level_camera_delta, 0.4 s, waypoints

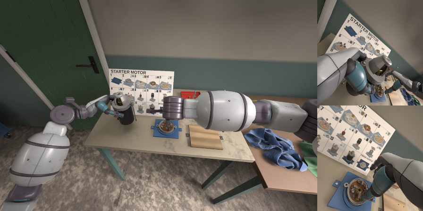R 63 519 454, 3 99 10, 18 -11 98, 76, tips 21 2 155, 28 117 157, 6 79 144. L -186 430 439, 95 30 -6, -4 -8 -100, 77, tips 13 -11 153, 32 -106 155, 8 -110 155. Base. Camera 610, 0 69 73, 100 0 0

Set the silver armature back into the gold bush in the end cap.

R500499499500500500543t501484496i506513497m503550511 L499496499500500500486t512454492i499524498m500526495 B500500500
